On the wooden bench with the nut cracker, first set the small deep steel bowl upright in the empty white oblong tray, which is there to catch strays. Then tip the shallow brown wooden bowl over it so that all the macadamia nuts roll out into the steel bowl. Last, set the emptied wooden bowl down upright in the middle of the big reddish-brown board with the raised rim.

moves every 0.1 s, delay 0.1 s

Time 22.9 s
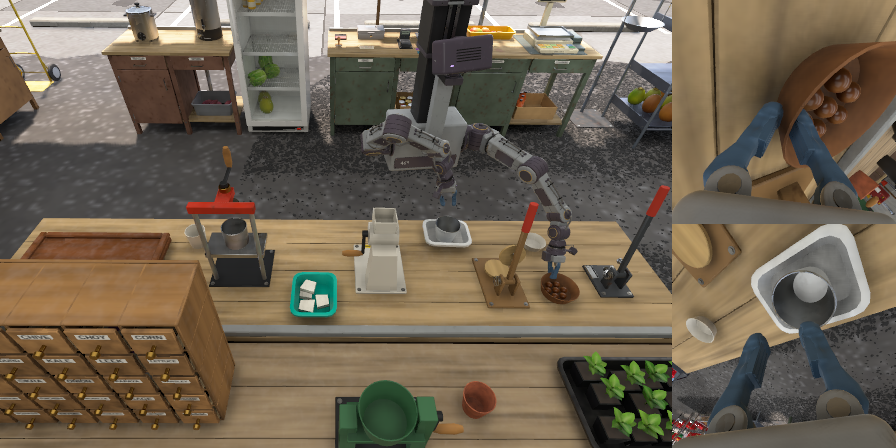C543 R618753550529595491410531531026e555666546 L721804497499587450498450413004e691714555

L501490501498500500500
L501480502496500500500
L501472501494500501500
L500473501494500501500
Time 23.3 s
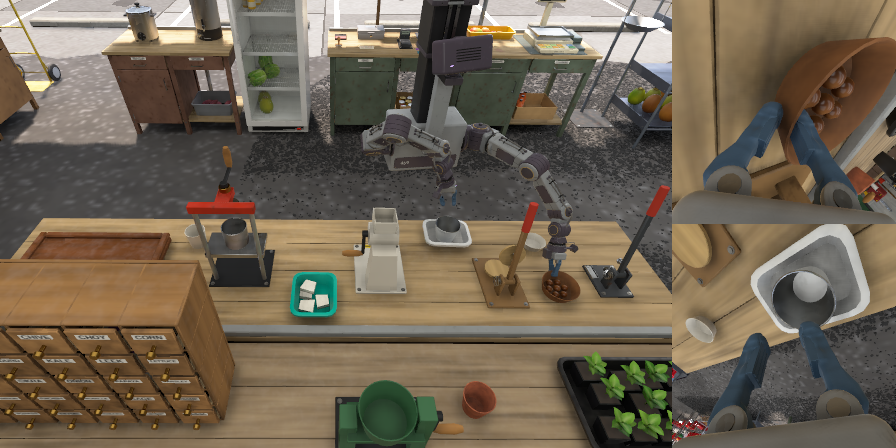C543 R618753550529595491410531531026e555666546 L721798497499585447498447415004e692708556

L500481500
hold
hold
hold
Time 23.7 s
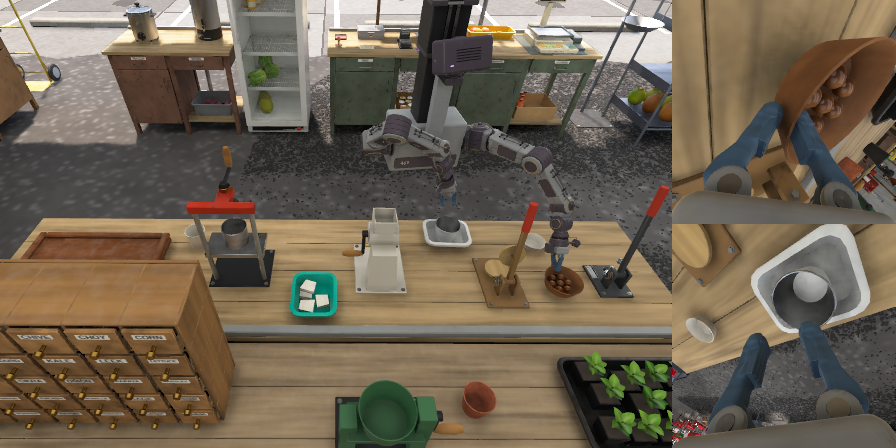C543 R618753550529595491410531531026e555666546 L721794498499583445498445417004e692704556

hold
L500499500499500500500
hold
L501490502499501500500
